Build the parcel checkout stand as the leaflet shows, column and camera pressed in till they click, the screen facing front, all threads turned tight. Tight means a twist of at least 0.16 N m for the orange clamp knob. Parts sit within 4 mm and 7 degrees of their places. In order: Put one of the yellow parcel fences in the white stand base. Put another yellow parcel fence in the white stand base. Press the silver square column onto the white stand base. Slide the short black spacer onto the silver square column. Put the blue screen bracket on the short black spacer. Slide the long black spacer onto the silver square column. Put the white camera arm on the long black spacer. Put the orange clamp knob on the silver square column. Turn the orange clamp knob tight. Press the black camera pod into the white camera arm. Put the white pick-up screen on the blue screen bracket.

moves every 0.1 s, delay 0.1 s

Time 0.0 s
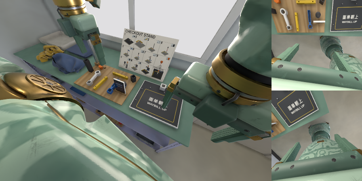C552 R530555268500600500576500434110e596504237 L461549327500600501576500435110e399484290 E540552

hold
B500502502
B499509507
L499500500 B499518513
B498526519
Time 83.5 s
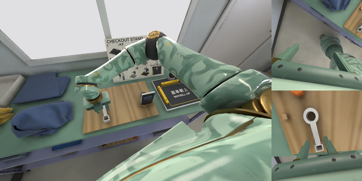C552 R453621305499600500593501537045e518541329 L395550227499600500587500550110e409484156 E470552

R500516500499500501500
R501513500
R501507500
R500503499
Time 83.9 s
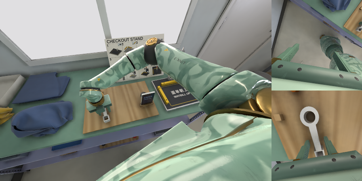C552 R453628305499600499593502537045e518546329 L395550227499600500587500550110e409484156 E470552

hold
hold
R500499500500500500460
R500499500500500500460
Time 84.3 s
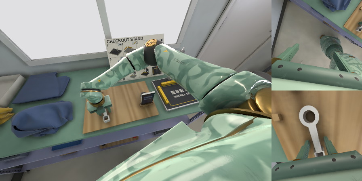C552 R453629305499600499593502537045e518547328 L395550227499600500587500550110e410484156 E470552

R500500500501500500466
hold
R501500500
hold
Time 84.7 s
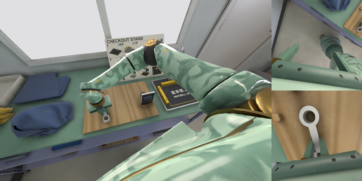C552 R453629305499600499593501537017e517546328 L395550227499600500587500550110e409484156 E470552

hold
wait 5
R501491500
R502481500500500500500
R505472502500504500500
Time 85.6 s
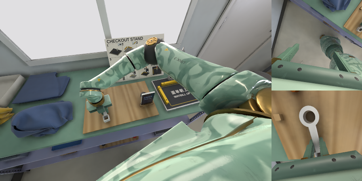C552 R454626305499600500593501537017e518545329 L395550227499600500587500550110e410484156 E470552

R510469504500508500500
R516474507500512500500
R521482510499516499500
R523486511499518499500
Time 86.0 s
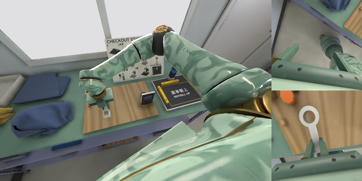C552 R459615308498600500597502523017e524538332 L395550227500600500587500550110e409484156 E470552

R523487511500519500500
R523487511500518500500
R523487511500518499500
R523487511500518499500
